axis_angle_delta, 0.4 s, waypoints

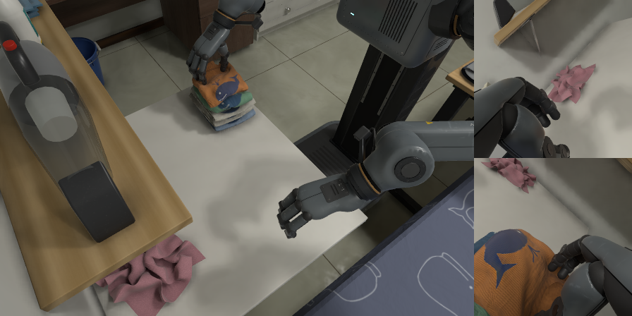R 495 -231 850, 2 1 -100, 100 9 2, 60, tips 17 8 124, 27 85 125, 6 84 125, -16 85 121. L 614 269 900, 18 -8 -98, -92 33 -20, 36, tips 17 -21 123, 26 -73 125, 6 -73 125, -15 -73 121. Base. Camera 876 425 1496, -33 -47 -82, -81 58 0

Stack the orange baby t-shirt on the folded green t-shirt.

right position: 0.0 0.0 -0.2; rotation: 0.73 -0.69 -0.01 0.6; gripper: 8.1; thumb: 0.0 -1.2 -0.2; index: 0.1 1.2 -0.1; middle: 0.0 0.7 0.0; ring: 0.0 0.7 0.0
left position: 0.0 0.0 0.1; rotation: 0.85 0.33 0.40 0.5; gripper: 3.6; thumb: 0.0 -0.1 0.0; index: 0.0 0.0 0.0; middle: 0.0 0.0 0.0; ring: 0.0 -0.2 0.0
base: 0.0 0.0 0.0
